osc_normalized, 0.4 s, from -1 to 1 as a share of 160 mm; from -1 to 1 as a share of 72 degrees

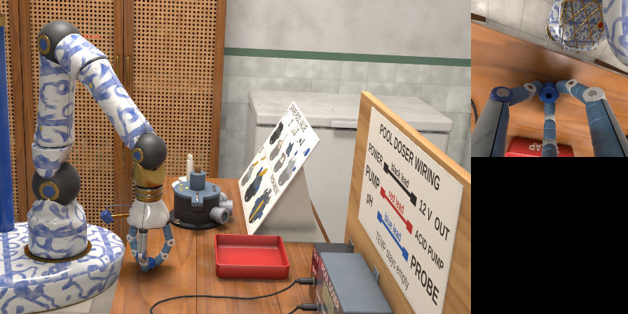R 225 -238 860, 1 1 -100, 48 88 1, 24, tips 0 -21 146, 17 9 146, -17 10 146. Camera -85 -1486 1507, 36 88 -30, 93 -36 6

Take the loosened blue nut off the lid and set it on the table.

[-0.003, -0.001, -0.015, 0.000, 0.000, 0.000, 0.60, 0.000, -0.080, 0.028, 0.087, 0.055, 0.039, -0.087, 0.057, 0.039]
